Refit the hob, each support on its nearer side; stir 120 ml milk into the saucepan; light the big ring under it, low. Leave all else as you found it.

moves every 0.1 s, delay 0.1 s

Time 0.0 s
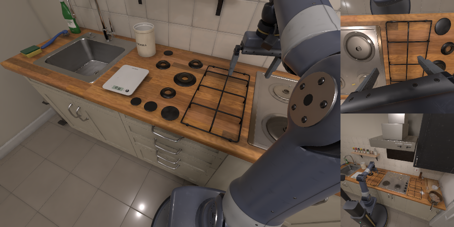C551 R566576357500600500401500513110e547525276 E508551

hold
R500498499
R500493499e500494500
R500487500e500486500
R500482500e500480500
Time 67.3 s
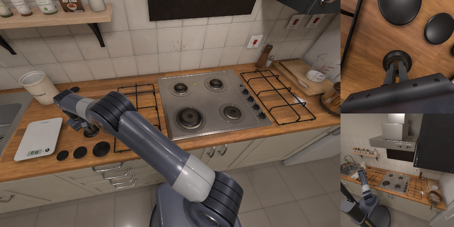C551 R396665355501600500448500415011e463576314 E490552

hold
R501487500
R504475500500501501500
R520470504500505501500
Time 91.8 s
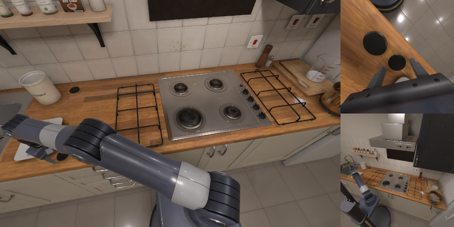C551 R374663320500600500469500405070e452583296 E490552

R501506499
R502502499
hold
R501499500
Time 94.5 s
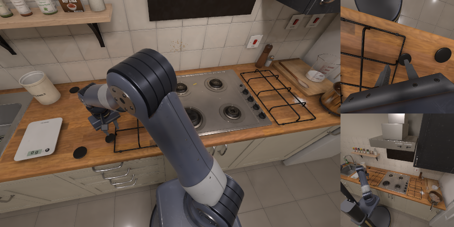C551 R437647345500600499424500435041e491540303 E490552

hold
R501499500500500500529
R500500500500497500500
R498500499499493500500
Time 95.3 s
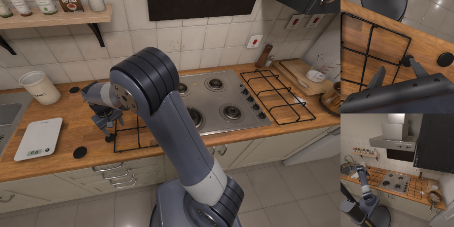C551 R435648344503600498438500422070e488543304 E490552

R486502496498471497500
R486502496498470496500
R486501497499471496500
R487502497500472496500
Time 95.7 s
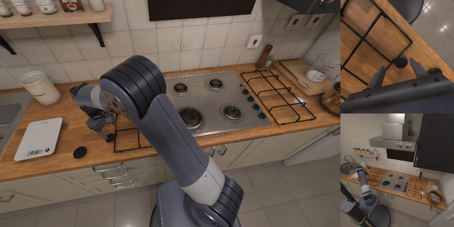C551 R428649343510599498478500402070e481547304 E490552

R490502498500476497500
R491501498500481498500
R494500499500486498500
R496500498500490498500
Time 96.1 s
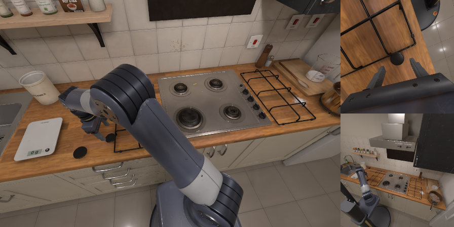C551 R423650342515599502511500401070e477551304 E490552

hold
R501500500501499500500
hold
R501499499
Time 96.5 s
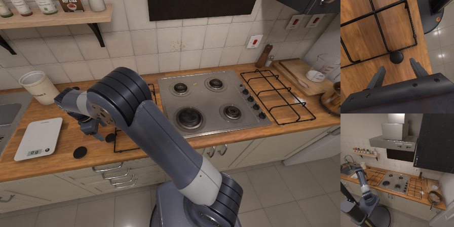C551 R423650342516599503518500402070e476551303 E490552

hold
hold
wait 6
R503509500
R504518501
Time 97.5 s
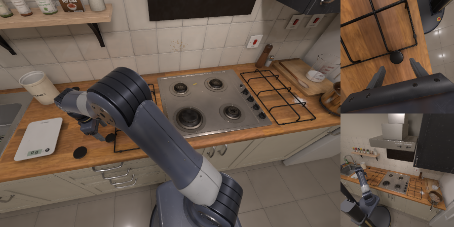C551 R422650342516599503518501402070e476551304 E490552

R504521502
R504519502
R504517501
R503514500
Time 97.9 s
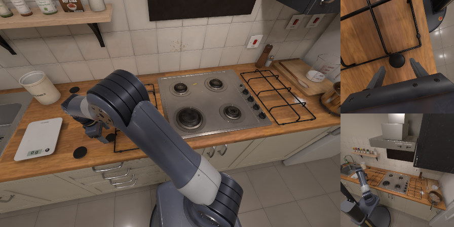C551 R424659343516599503518500402070e474555306 E490552

R502512500
R503511500
R503507500
hold
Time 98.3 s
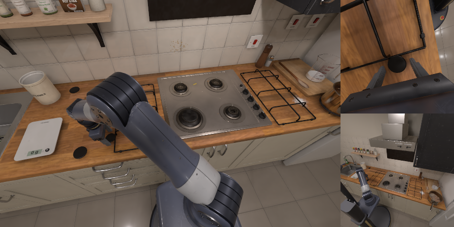C551 R425665343516599503518500402070e473556307 E490552

hold
R501499499500500501471
hold
R501499500
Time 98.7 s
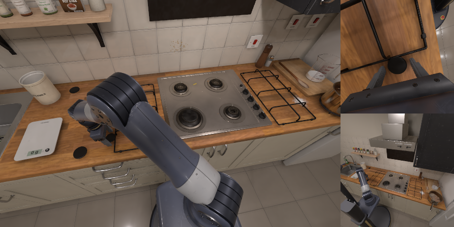C551 R425665343515599503518501402064e473556307 E490552

hold
hold
hold
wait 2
R501489499
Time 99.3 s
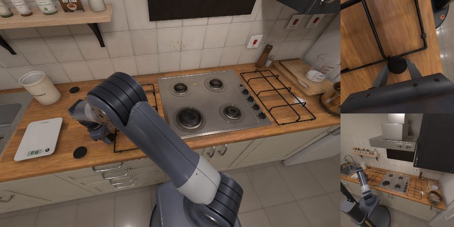C551 R425665343515599503518501402051e473556307 E490552

R501476499
R501462500
R504455501500501500500
R522468507500509500500
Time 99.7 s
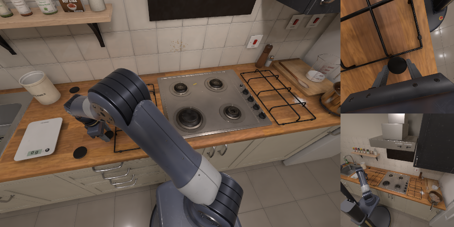C551 R425653343515599503518501402051e478550304 E490552

R540486513500517501500
R552497518499522502500
R555498519500524502500
R556498519501524501500
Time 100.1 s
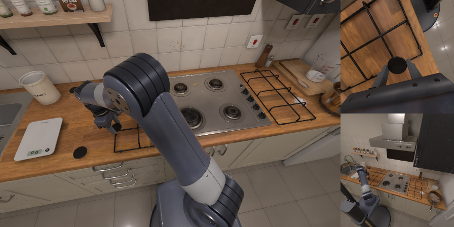C551 R443647349513599499491500400051e491542306 E490552

R556498519501524501500
R557498519500524501500
R557499519501525501500
R556499519501524501500
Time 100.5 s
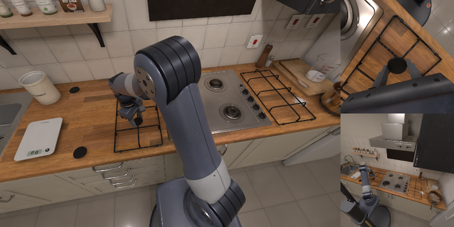C551 R467647358510599495455500411051e504537309 E490552

R558498520501524501500
R557498520502524501500
R556499519502524501500
R557499520502525501500
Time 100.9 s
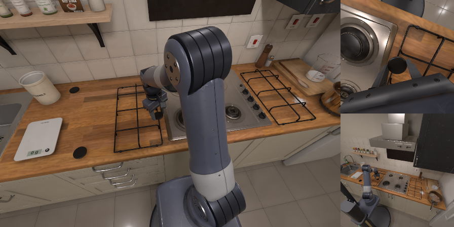C551 R488647366506600494429500430051e513535311 E490552

R557498520501524500500
R555498519502523500500
R556499519502524500500
R556499520502524500500
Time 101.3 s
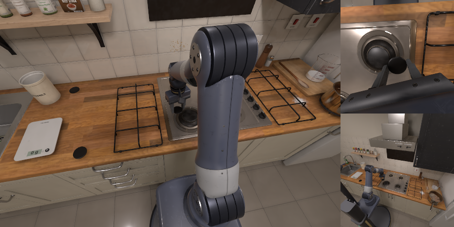C551 R516647376502600495406500466051e527535315 E490552

R556499520502524500500
R556499519502524500500
R556499520502524499500
R556499520502524499500
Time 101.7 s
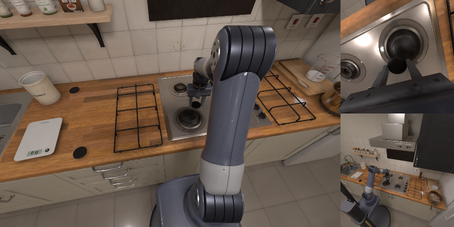C551 R540646385500600497400500502051e537538320 E490552

R555499519502523499500
R547499516502520499500
R538499513501517499500
R529499510501512499500
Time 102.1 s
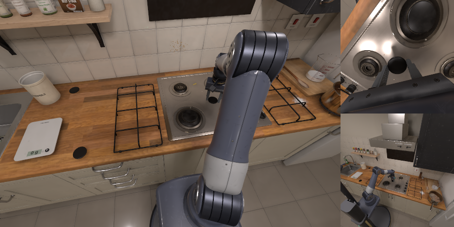C551 R560646392500600499405501532051e545542324 E490552

R518499506501507499500
R509499502501504500500
R502499500
hold
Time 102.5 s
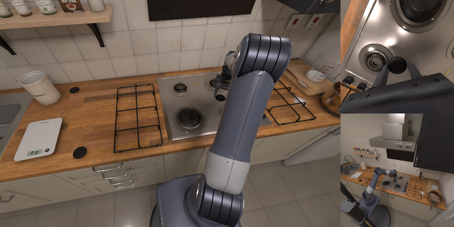C551 R569646395501600500410501544051e549544326 E490552

hold
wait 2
R499499499
R498499499
hold
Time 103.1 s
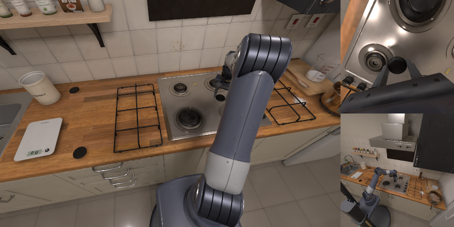C551 R569646395501600500410501544051e549544326 E490552

hold
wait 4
R509503494
R520508489
R532513484
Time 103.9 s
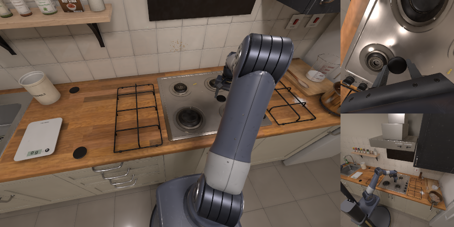C551 R573648393501600500410500544051e551544326 E490552

R537516481
R535516482
R527515485
R516515491
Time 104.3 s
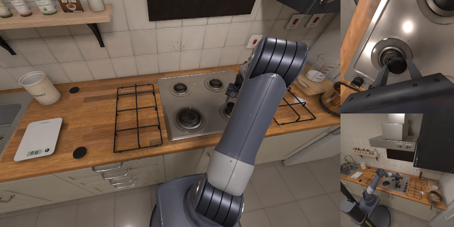C551 R587655386500600500410500544051e559546325 E490552

R507514496500500499500
R502508498
R500502499
hold
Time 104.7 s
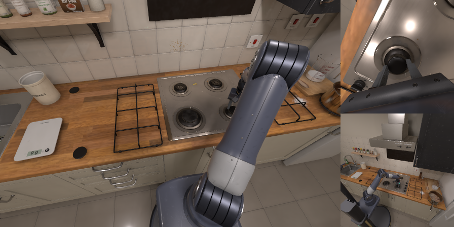C551 R589659385501600500410501544051e560548326 E490552

R499499499
hold
R499502499
R500504499
R500503499
hold
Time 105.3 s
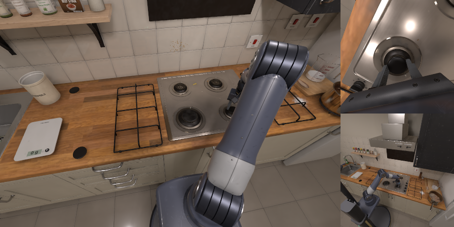C551 R589660385501600500410501544051e560548327 E490552

hold
R500501500500500500516
hold
R500500499
R499500499
